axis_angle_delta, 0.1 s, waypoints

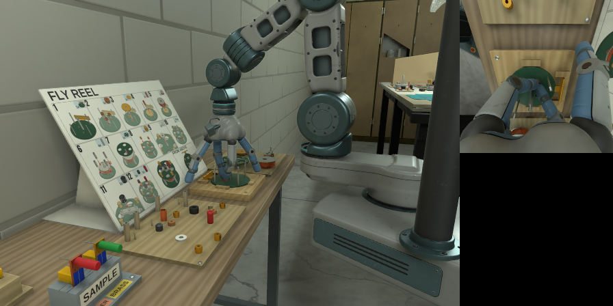R 448 172 39, 0 0 -100, 97 -23 0, 0, tips 0 -7 157, 100 0 155, 0 8 157, -100 0 154. Base. Camera -233 713 317, 75 -62 -25, -64 -77 -1

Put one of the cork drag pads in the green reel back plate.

position: 0.0 0.0 -0.1; rotation: -0.30 0.95 -0.11 0.1; gripper: 1.4; thumb: 0.0 -0.9 0.0; index: 2.0 0.0 -1.3; middle: 0.0 1.0 0.1; ring: -2.2 0.0 -1.5
base: 0.0 0.0 0.0
